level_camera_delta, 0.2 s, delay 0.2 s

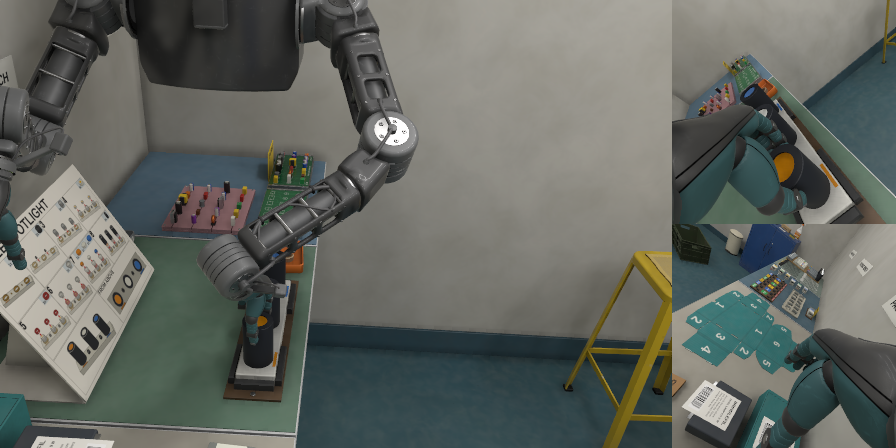R -409 463 634, 0 100 0, -3 0 -100, 96, tips 15 -12 123, 21 106 124, 4 106 125, -13 107 122. L -109 699 871, 0 100 0, -14 0 -99, 47, tips 18 -14 124, 23 -78 125, 4 -76 126, -10 -43 56. Base. Camera 1626, 2 48 87, 100 -5 0

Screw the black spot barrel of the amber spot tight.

R500500500 L500500500500508500485t494478495i500511498m501510497r500500500 B500500500
